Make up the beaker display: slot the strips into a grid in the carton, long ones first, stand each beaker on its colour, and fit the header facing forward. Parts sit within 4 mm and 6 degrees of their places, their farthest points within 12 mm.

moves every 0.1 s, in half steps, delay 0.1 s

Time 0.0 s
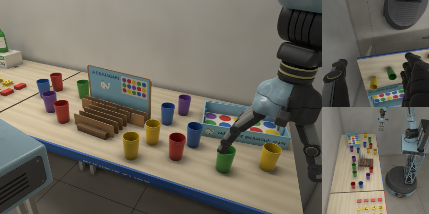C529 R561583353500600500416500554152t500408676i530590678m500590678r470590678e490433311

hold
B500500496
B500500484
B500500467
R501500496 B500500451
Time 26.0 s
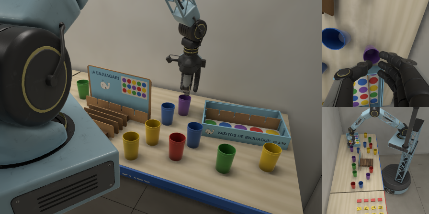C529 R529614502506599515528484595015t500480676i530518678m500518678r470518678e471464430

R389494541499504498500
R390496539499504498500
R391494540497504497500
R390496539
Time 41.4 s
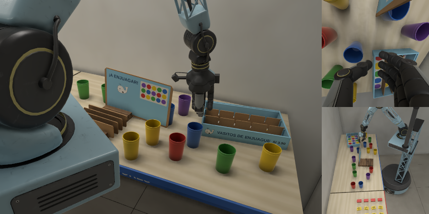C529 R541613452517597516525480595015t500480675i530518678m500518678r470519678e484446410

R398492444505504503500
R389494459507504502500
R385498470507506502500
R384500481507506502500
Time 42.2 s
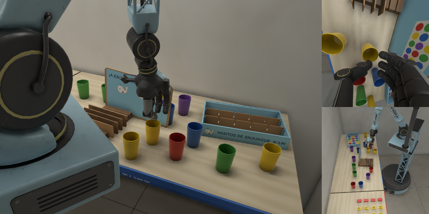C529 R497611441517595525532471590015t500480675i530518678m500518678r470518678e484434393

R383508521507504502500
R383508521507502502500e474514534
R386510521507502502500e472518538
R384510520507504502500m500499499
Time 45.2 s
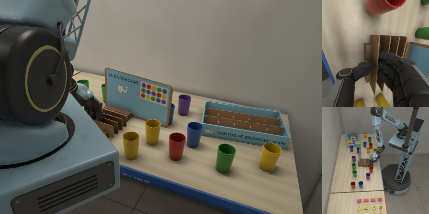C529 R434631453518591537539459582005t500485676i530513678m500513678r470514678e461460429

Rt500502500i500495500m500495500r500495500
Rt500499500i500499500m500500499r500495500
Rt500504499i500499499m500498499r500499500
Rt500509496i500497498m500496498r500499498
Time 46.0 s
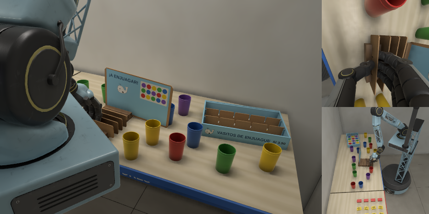C529 R434631453518591537539459582000t500487676i530510678m500510678r470510678e461460429

hold
hold
hold
R500486500
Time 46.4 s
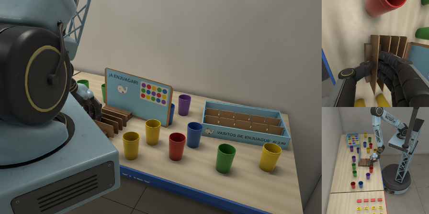C529 R434631453518591537539459582000t500487676i530510678m500510678r470510678e461460429

R500474500e502474480
R500462500
R502460499
R501452502
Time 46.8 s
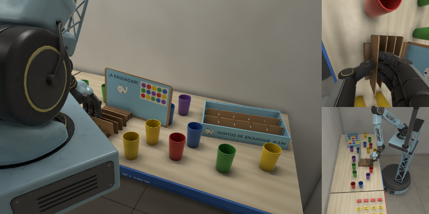C529 R434627453518591537539459582000t500487676i530510678m500510678r470510678e461456426

R504442499
R519428495498504501500
R538416490498508501500
R563422485498514501500
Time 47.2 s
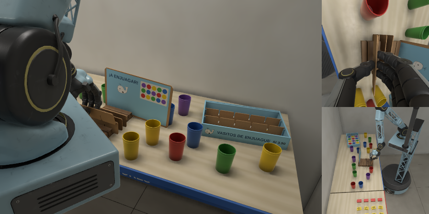C529 R436614452518591537540459582000t500488676i530509678m500509678r470510678e459439410

R586438479496518501500
R603466475494522502500
R612486473497524503500
R615500473497524503500
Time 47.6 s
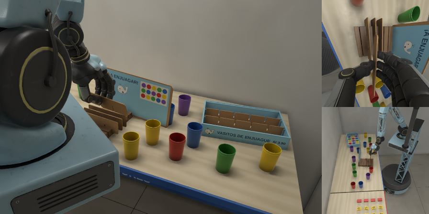C529 R451603449521592533549461578000t500488676i530509678m500509678r470510678e462430397

R613508474496524501500
R615510476494524502500
R616508480497524503500
R617504485497524503500e547504485
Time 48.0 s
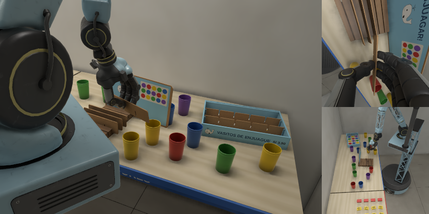C529 R477604443524594526564465568000t500488676i530509678m500509678r470510678e473429392

R616504488497524503500
R617504492497524503500
R617502495497524503500
R616498496497524503500
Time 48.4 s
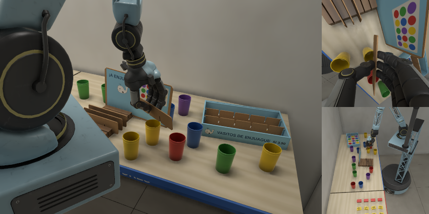C529 R500605441525595520575468558000t500488676i530509678m500509678r470510678e481430390

R611496500497522503500
R606496504498522501500
R599498504498520501500i500494497m500494498
R598498506498520504500
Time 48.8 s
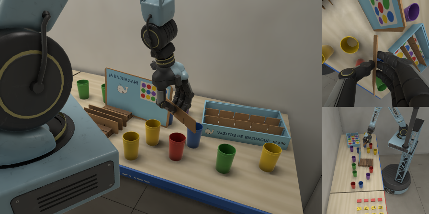C529 R520605440526595515583470547000t500488676i530509678m500509678r470510678e485432390

R597496508498520504500e580522471
R604496510500522503500
R608498515500522503500
R612500520500522503500
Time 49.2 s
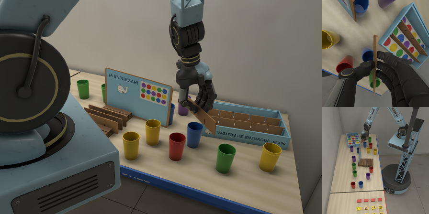C529 R539604442525596510590473535000t500488676i530509678m500509678r470510678e501436384

R617502523500524503500e579544482
R615504527500524503500e572550490
R613504534500524503500e567554497
R613506537501524504500e564558502
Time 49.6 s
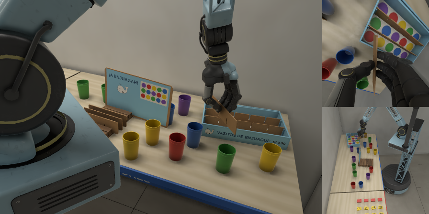C529 R565605447523597504595476518000t500488676i530509678m500509678r470510678e521448380

R613506540501524504500e562564509
R611508544501524504500e558568514
R607510549500524503500e553574521
R606512550500522503500e550580526
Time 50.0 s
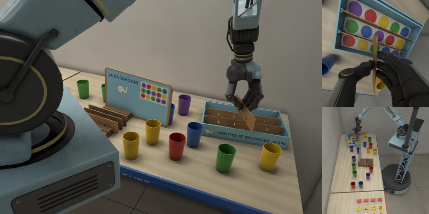C529 R587606455520598500598480502000t500488676i530509678m500509678r470510678e534462382

R606514550501522502500e547586532
R606514550503524503500e543592534
R596520548503522503500e539596532
R584524543501518502500e537598529
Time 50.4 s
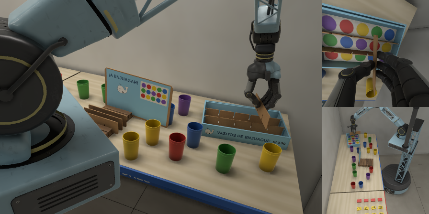C529 R606608464517599497598483488000t500488676i530509678m500509678r470510678e541475387

R557530528502512499500
R529532513
R508524504
hold
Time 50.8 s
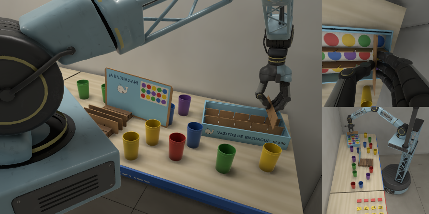C529 R618615470515599496596485478000t500488676i530509678m500509678r470510678e547492391

hold
hold
R497508500498502501500
R497518500497504503500
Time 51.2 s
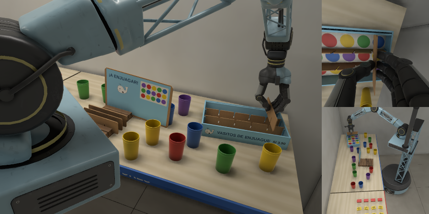C529 R618616470516599497596484478000t500488676i530509678m500509678r470510678e547492392

R497524500497504503500
R500520500498504501500
R499514498i500496499r500495498
R497516500
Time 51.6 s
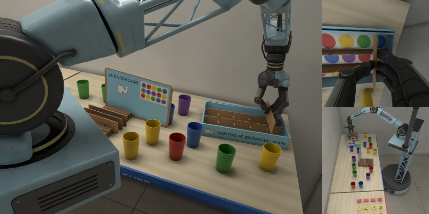C529 R618620470514599495596485476000t500488676i530509678m500509678r470510678e547496393

R498516501
R500518500
R500512500
hold
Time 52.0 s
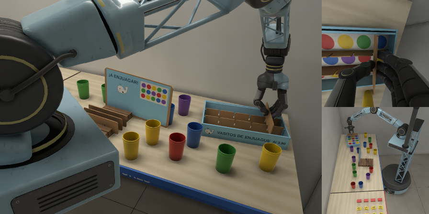C529 R618622471514599495596485476000t500488676i530509678m500509678r470510677e548497393

R500502500
hold
hold
R499512498498498501500i500494497
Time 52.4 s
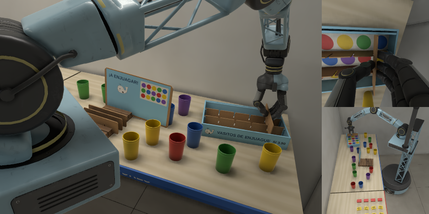C529 R618623471514599495596485476000t500488676i530509678m500509678r470510677e548498393

R500524500500498503500
R500536500500498503500
R502538499501498502500
R499534498
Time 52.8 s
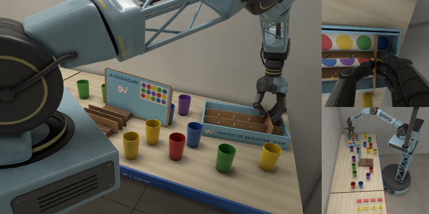C529 R618627470512599494596487477000t500488676i530509677m500509678r470510678e549502394

R502528499e501516507
R502524499
R500520500
hold
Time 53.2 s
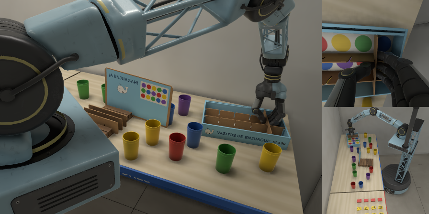C529 R618632470512599495597487478000t500488676i530509678m500509678r470510677e549505395

hold
R500510500
R500514500
R500516500
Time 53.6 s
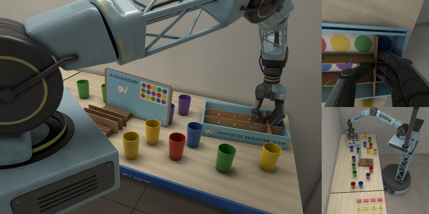C529 R618633470513599495596487477000t500488675i530509677m500509678r470510677e549505395

R500518500
R500518500
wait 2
R500512500t500505498i500497499m500497499r500497499
R500508500t500499500i500499500m500499500r500499500
Ri500501500m500501500r500501500
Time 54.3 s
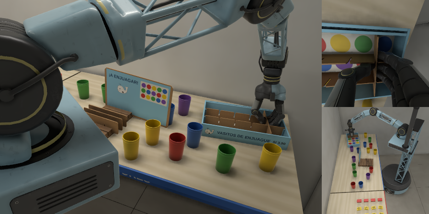C529 R618633470513599495596487477000t500488675i530510678m500510678r470511678e549505395

hold
Rt500499500i500501500m500501500r500501500
Ri500501500m500501500r500501500
Rt500495500i500505500m500505500r500505500
Rt500492500i500506500m500507500r500506500
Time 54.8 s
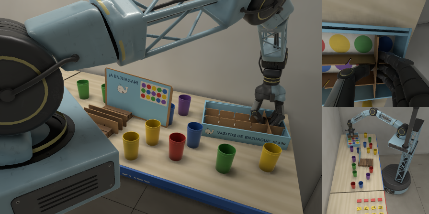C529 R618634470512599495597487478004t500485675i530512678m500513678r470513678e550506395

Rt500494500
Ri500503500
R500488500
R500472500
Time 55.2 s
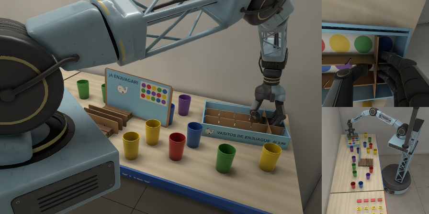C529 R618634470512599495597487478015t500480675i530517678m500518679r470518678e549506395

R495452497500496500500
R486442493500492500500
R463442484499488498500e484422480
R436450472499482496500e473400476
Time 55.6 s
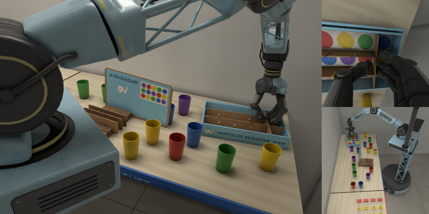C529 R615623469513599496597486482015t500480675i530518678m500519679r470518678e548495391

R410462462499478496500e464390472
R396472455499476496500e462394469
R392478454499476496500e459402474
R388482455500476497500e452410480
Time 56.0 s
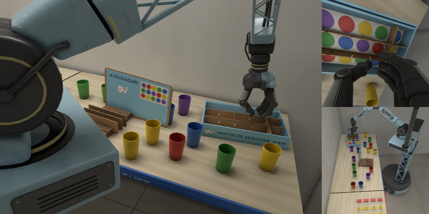C529 R599618462518598498598482496015t500480675i530518678m500519679r470518678e542478387

R388484457500478497500
R388488457499478498500
R387490463497478497500m500499499
R385490467500478497500t500502500i500499500m500497499r500499500e437436508
